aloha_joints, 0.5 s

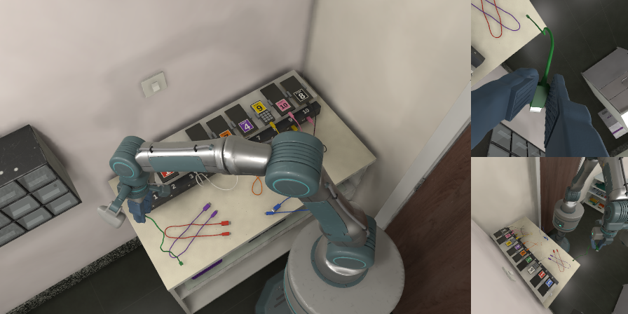R joints -45 21 90 14 66 3, 395 437 1298, -10 20 -97, -59 78 22, 14. Torso joints 346. Base. Camera -120 429 2403, 42 -24 -88, -55 -84 -3
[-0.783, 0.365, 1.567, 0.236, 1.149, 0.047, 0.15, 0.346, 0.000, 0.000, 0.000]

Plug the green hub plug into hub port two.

[-0.787, 0.294, 1.695, 0.172, 0.969, 0.703, 0.09, 0.346, 0.000, 0.000, 0.000]
